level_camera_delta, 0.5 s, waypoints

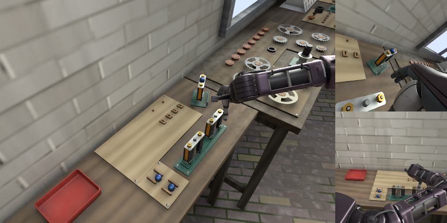R 194 552 584, 0 100 6, -4 -6 100, 81, tips 13 -11 103, 20 89 104, 5 87 105, -8 34 55, -18 33 50. Base. Camera 1536, 0 70 71, 100 -1 0

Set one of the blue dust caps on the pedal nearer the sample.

R466482454499480499468t500520501i500477501m500480500l500500499 B500500500
